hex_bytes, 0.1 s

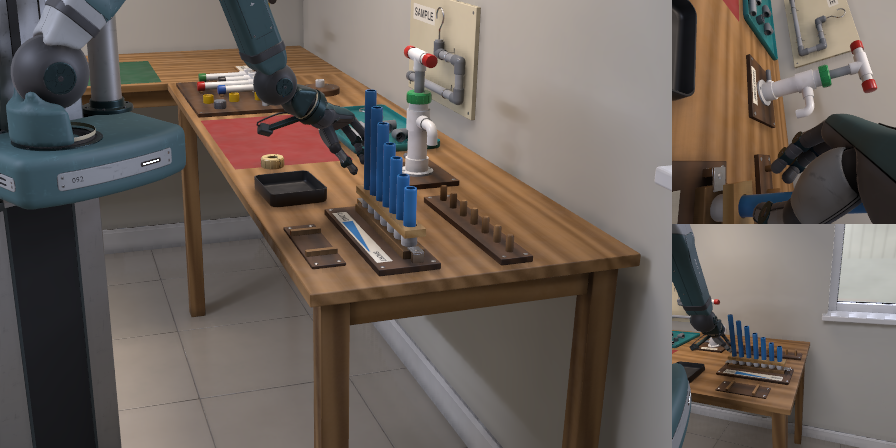R 45 495 1706, 51 85 -12, 49 -17 85, 33, tips 17 22 125, 23 70 125, 6 70 125. Base. Camera 1408, 0 34 94, 100 0 0

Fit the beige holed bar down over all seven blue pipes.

81D7D26F27E680A7D01B97F977C7F48008777F780088A801800800800
